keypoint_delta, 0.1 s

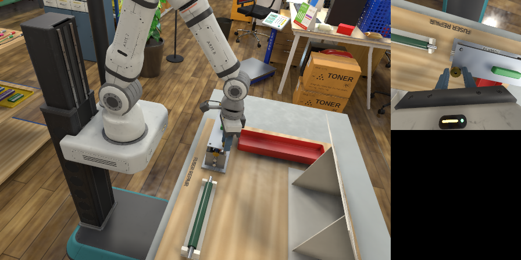R 149 592 668, 1 100 0, -8 0 100, 32. Base. Camera 733, 5 63 78, 100 -7 0

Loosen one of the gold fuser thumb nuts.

R500500501474501502525501493
